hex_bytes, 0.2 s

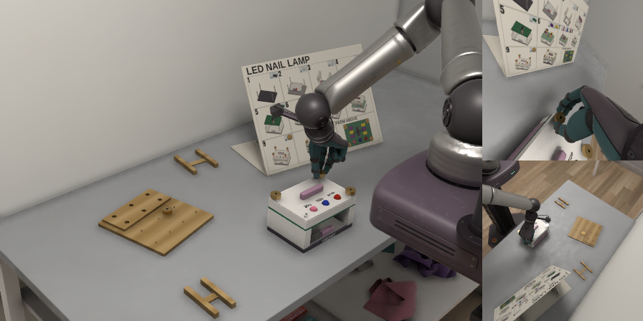R 218 781 1345, -1 100 0, 53 0 85, 18, tips 15 30 124, 23 63 125, 6 64 125, -10 40 64, -21 39 58. Base. Camera 891, 2 49 87, 100 -3 0

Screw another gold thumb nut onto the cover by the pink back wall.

7FF8028057F9802D3FF8E80080F7FD7FF7F37FF8008008008018007E98068077F1800800800
